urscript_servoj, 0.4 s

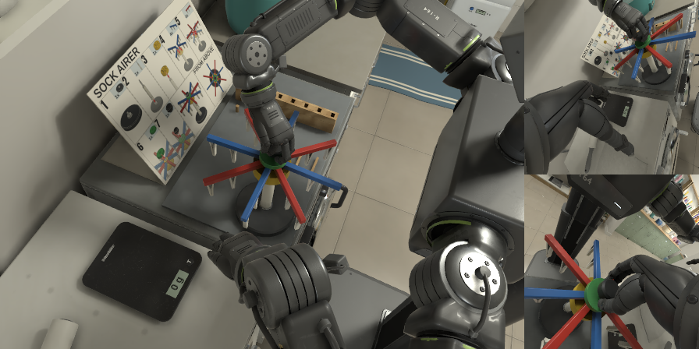R joints 106 17 -104 88 143 -79 -90, 412 24 263, 2 1 -100, -88 48 -1, 28, tips 13 17 104, 20 58 105, 5 58 104, -9 36 47, -18 35 43. L joints 99 97 -67 134 108 -81 7, 337 306 344, -6 5 -100, -82 57 8, 81, tips 13 10 103, 18 -89 104, 3 -90 105, -11 -90 102, -24 -88 86. Torso joints 785. Base. Camera 264 512 939, 18 -52 -83, -91 -42 7
servoj([1.8562, 0.2937, -1.8092, 1.5292, 2.4895, -1.3815, -1.5715]) # right
rq_move(166) # right
set_thumb([0.013, 0.017, 0.104]) # right
set_index([0.020, 0.058, 0.105]) # right
set_middle([0.005, 0.058, 0.104]) # right
set_ring([-0.009, 0.036, 0.047]) # right
set_little([-0.018, 0.035, 0.043]) # right
servoj([1.7321, 1.6843, -1.1760, 2.3458, 1.8900, -1.4121, 0.1171]) # left
rq_move(0) # left
set_thumb([0.013, 0.010, 0.103]) # left
set_index([0.018, -0.089, 0.104]) # left
set_middle([0.003, -0.090, 0.105]) # left
set_ring([-0.011, -0.090, 0.102]) # left
set_little([-0.024, -0.088, 0.086]) # left
set_torso([0.785])
set_base([0.000, 0.000, 0.0000])

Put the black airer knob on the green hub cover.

servoj([2.0761, 0.4652, -2.0334, 1.8824, 2.4040, -0.7361, -0.8247]) # right
rq_move(217) # right
set_thumb([0.014, 0.030, 0.102]) # right
set_index([0.019, 0.051, 0.104]) # right
set_middle([0.005, 0.054, 0.103]) # right
servoj([1.7323, 1.6869, -1.1760, 2.3470, 1.8908, -1.4115, 0.1158]) # left
set_base([0.000, 0.000, -0.0004])
